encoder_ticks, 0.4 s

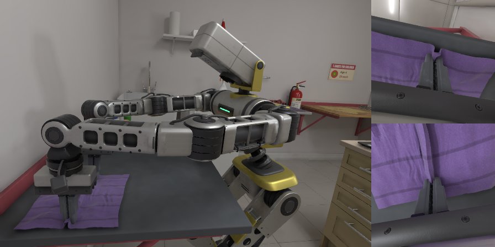R joints 86 -6 -78 38 82 -87 -36, 575 38 15, 3 14 -99, 98 -20 1, 2. L joints 89 20 -88 39 -91 91 -82, 614 232 14, 0 0 -100, 98 -19 0, 3. Torso joints 267. Base. Camera 520 716 363, -32 -91 -25, -95 32 6
3025,1981,1160,2475,2985,1055,1638,2,3066,2281,1046,2497,1008,3079,1113,3,267,0,0,2048

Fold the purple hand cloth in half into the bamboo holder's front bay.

3038,1981,1168,2477,2987,1038,1642,4,3081,2285,1048,2504,1011,3096,1117,5,267,0,0,2048
